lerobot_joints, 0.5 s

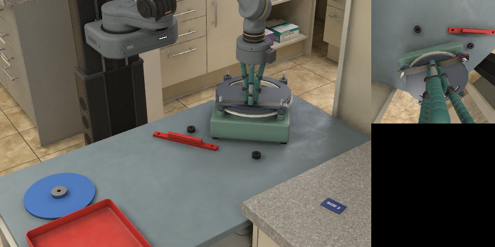R joints -24 9 37 95 -15 57 13, 585 164 147, -1 0 -100, -23 -97 0, 17. Torso joints 806. Base. Camera 1741 -803 993, -72 45 -53, 55 84 -3
{"j1.pos": -24.0, "j2.pos": 9.5, "j3.pos": 36.9, "j4.pos": 95.0, "j5.pos": -15.0, "j6.pos": 56.8, "j7.pos": 12.6, "grip.pos": 13, "t1.pos": 805.6, "forward.pos": 0.0, "left.pos": 0.0, "turn_left.pos": 0.0}

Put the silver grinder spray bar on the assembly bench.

{"j1.pos": -22.4, "j2.pos": 8.4, "j3.pos": 34.0, "j4.pos": 90.5, "j5.pos": -17.7, "j6.pos": 65.7, "j7.pos": 9.3, "grip.pos": 9, "t1.pos": 805.6, "forward.pos": 0.0, "left.pos": 0.0, "turn_left.pos": 0.0}
